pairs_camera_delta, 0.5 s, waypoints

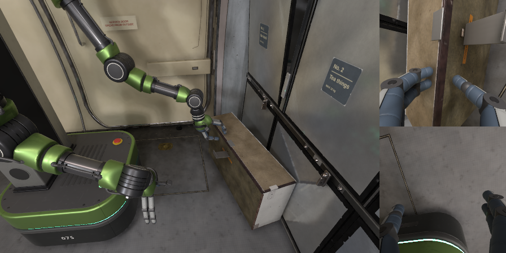R -132 278 722, 9 78 62, -4 63 -78, 126, tips 0 -75 146, 12 74 147, -12 74 147. L 151 40 962, 76 50 41, -63 73 28, 33, tips 0 25 146, 12 -24 147, -12 -25 146. Camera 872, -4 -81 -59

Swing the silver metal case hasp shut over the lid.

R: position x=+0 y=+0 z=+0 | L: position x=-17 y=+3 z=-7 rotation rx=+0.2 ry=+0.2 rz=-0.3 grip=-2 thumb thumb_x=+0 thumb_y=+0 thumb_z=-1 index index_x=+0 index_y=+0 index_z=+0 middle middle_x=+0 middle_y=+4 middle_z=+0
